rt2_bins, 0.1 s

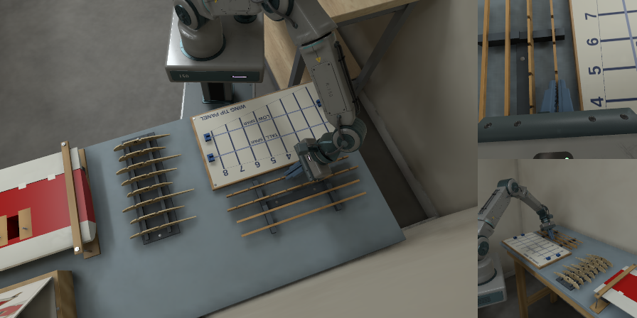R 556 288 26, 19 -53 -83, -94 -34 0, 3. Base. Camera 838 153 853, -37 -2 -93, -2 100 -1

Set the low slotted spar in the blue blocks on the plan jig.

0 126 127 135 128 128 128 255 128 128 128
